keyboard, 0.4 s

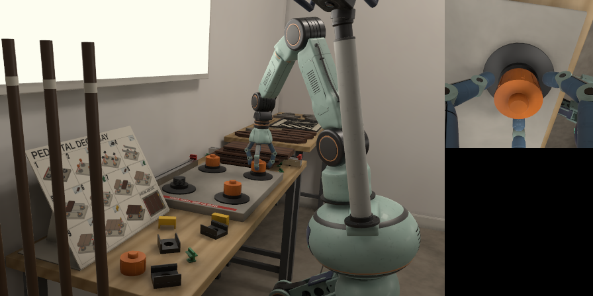R 166 418 1598, 0 100 0, 71 0 -71, 69, tips 0 -43 146, 37 21 147, -37 21 146. Base. Camera 499, 1 22 98, 100 -5 0

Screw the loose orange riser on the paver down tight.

> q46
